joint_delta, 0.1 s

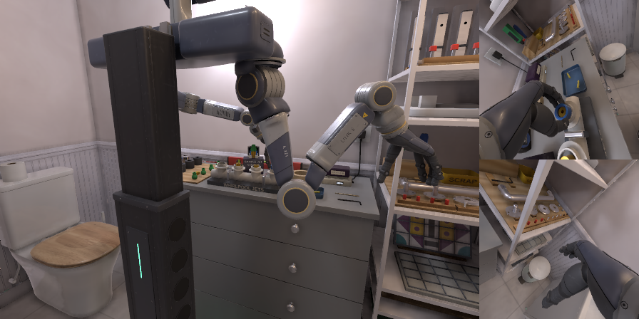R joints 103 28 -30 118 22 -105 1, 209 -566 188, 0 1 -100, 50 -87 -1, 96, tips 15 -12 123, 21 106 124, 4 106 125, -13 107 122, -28 104 102. L joints 9 81 -101 86 69 -43 20, 446 -125 113, 0 0 -100, -43 90 0, 29, tips 16 -24 124, 24 -67 125, 6 -67 125, -10 -43 56, -22 -41 51. Torso joints 682. Base. Camera -524 -485 388, 85 47 -24, 48 -88 -1

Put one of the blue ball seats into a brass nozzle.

L500499500500499500501486t500491498i499505499m500504499r500501500l500500500 B500500500
